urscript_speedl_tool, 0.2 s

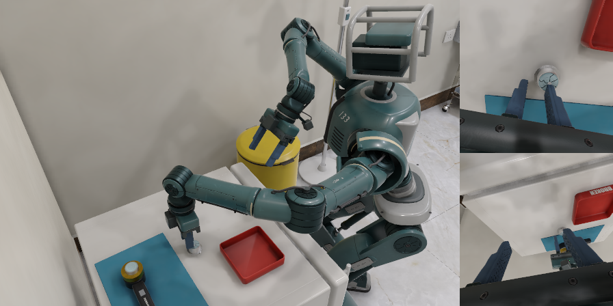R 66 723 900, -51 81 -28, 48 0 -88, 80. L -145 856 704, 0 100 -2, 43 -2 -90, 27. Base. Camera 892, -2 62 78, 100 3 0

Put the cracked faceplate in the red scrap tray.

speedl(in_tool([0.000, 0.000, 0.000, 0.00, 0.00, 0.00]), a=5) # right
rq_move(70) # right
speedl(in_tool([0.001, 0.005, -0.024, 0.00, 0.00, 0.00]), a=5) # left
rq_move(196) # left
set_base([0.000, 0.000, 0.00])
